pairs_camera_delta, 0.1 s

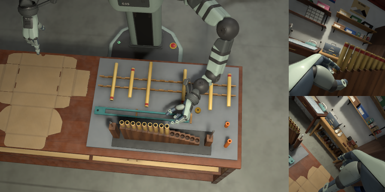R -373 -200 1291, 5 33 94, -10 94 -33, 60, tips 13 -11 103, 13 88 104, 5 37 63, -9 34 56. L 108 95 1544, -92 37 13, -25 -81 53, 18, tips 12 -18 104, 13 -61 105, 6 -37 62, -8 -34 55. Base. Camera 1664, -5 -33 -94

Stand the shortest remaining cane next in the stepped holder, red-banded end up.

R: position x=+0 y=+0 z=+0 grip=-1 thumb thumb_x=+0 thumb_y=+0 thumb_z=+0 index index_x=+0 index_y=+1 index_z=+0 middle middle_x=+0 middle_y=+0 middle_z=+0 ring ring_x=+0 ring_y=+0 ring_z=+0 | L: position x=-22 y=-22 z=+18 rotation rx=-4.0 ry=+12.5 rz=+5.6 grip=-1 thumb thumb_x=+0 thumb_y=+0 thumb_z=+0 index index_x=+0 index_y=+0 index_z=+0 middle middle_x=+0 middle_y=+0 middle_z=+0 | base forward=+0 left=+0 turn_left=+0.0
